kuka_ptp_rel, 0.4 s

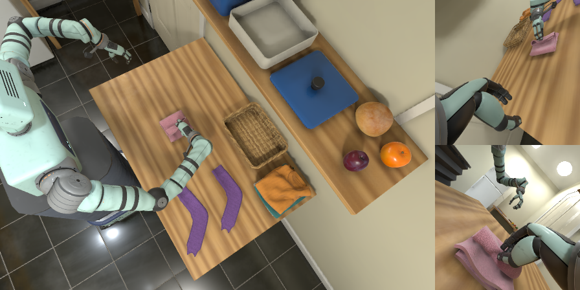R joints 44 33 -33 67 139 -84 -62, 503 -96 44, -4 51 -86, -7 86 51, 4, tips 14 32 104, 17 50 105, 3 48 105. L joints 20 72 -11 128 90 -78 39, 424 276 162, 0 0 -100, -86 51 0, 34, tips 12 -16 104, 18 -63 105, 3 -63 105. Torso joints 256. Base. Camera 327 -541 1221, 23 22 -95, 84 -54 8

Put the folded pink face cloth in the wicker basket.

R: PTP_REL {A1 1.37, A2 2.40, A3 -2.38, A4 3.45, A5 -4.49, A6 1.62, A7 4.50}
R: GRIP(21.9)
R: SET_thumb({thumb_x 0.1, thumb_y -7.4, thumb_z 0.1})
R: SET_index({index_x 0.0, index_y 6.6, index_z -0.1})
R: SET_middle({middle_x 0.1, middle_y 6.9, middle_z 0.1})
L: GRIP(34.4)
